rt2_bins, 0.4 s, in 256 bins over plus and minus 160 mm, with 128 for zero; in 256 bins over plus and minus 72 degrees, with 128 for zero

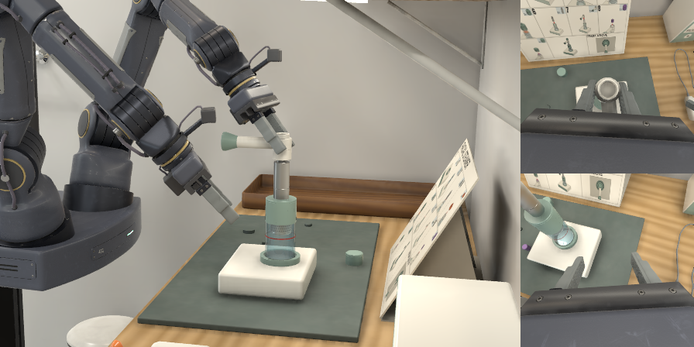R 493 -235 998, 60 29 -74, 43 -90 0, 74. L 548 -62 1084, 62 -9 -78, -13 -99 1, 35. Base. Camera 896 -1514 1343, -25 94 -21, 96 26 1

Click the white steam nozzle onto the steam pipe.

0 128 128 128 128 128 128 83 127 128 115 128 128 128 198 128 128 128
